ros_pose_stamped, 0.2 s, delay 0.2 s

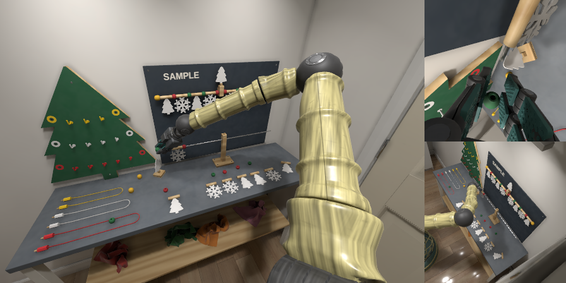R 814 -323 197, 64 29 -71, -77 25 -59, 22. Base. Head -41 31. Camera 118 -61 653, 65 -56 -51, -65 -76 0
pose: {position: {x: 0.8141, y: -0.3231, z: 0.1974}, orientation: {x: -0.601, y: 0.703, z: -0.106, w: 0.365}}
gripper: {position: 0.0223}
base: {forward: 0.0000, left: 0.0000, turn_left: 0.000}
head: {pan: -0.713, tilt: 0.534}

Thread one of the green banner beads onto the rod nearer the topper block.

pose: {position: {x: 0.8294, y: -0.3464, z: 0.1727}, orientation: {x: -0.583, y: 0.714, z: -0.092, w: 0.377}}
gripper: {position: 0.0200}
base: {forward: -0.0001, left: 0.0000, turn_left: -0.001}
head: {pan: -0.711, tilt: 0.534}
